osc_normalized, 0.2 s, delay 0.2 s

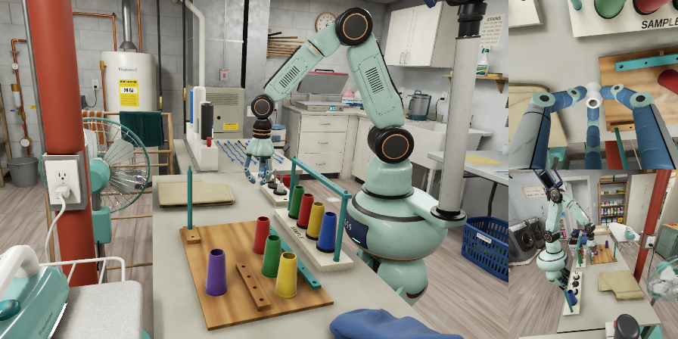R 370 -130 154, 0 1 -100, 55 83 1, 21, tips 0 -18 146, 17 9 145, -15 9 146. Base. Camera 683 919 525, -26 -92 -29, -97 25 5

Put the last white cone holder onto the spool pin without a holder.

[-0.173, -0.236, 0.045, 0.001, -0.001, 0.025, 0.91, 0.000, 0.000, 0.000, 0.000, 0.000, 0.000, 0.000, 0.000, 0.000, 0.000, 0.000, 0.000]
